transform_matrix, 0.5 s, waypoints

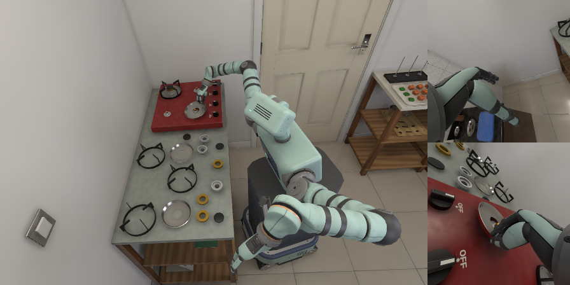R 303 -657 104, 11 6 -99, 86 49 13, 0, tips 12 32 104, 19 43 104, 3 43 104. L 400 426 385, 0 0 -100, -97 -25 0, 81, tips 13 10 103, 18 -89 104, 3 -90 105. Base. Camera 489 643 1118, -12 -67 -73, -96 27 -9
right matrix: -0.495 0.862 0.112 0.303 0.869 0.491 0.061 -0.657 -0.003 0.127 -0.992 0.104; gripper: 0.000; thumb: 0.012 0.032 0.104; index: 0.019 0.043 0.104; middle: 0.003 0.043 0.104
left matrix: 0.255 -0.967 0.001 0.400 -0.967 -0.255 0.003 0.426 -0.003 -0.002 -1.000 0.385; gripper: 0.081; thumb: 0.013 0.010 0.103; index: 0.018 -0.089 0.104; middle: 0.003 -0.090 0.105
base: 0.000 0.000 0.000

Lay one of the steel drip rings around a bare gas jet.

right matrix: -0.495 0.862 0.108 0.298 0.869 0.491 0.058 -0.660 -0.003 0.122 -0.993 0.083; thumb: 0.013 0.050 0.096; index: 0.017 0.034 0.099; middle: 0.005 0.038 0.102
left matrix: 0.255 -0.967 0.001 0.400 -0.967 -0.255 0.002 0.426 -0.002 -0.001 -1.000 0.385
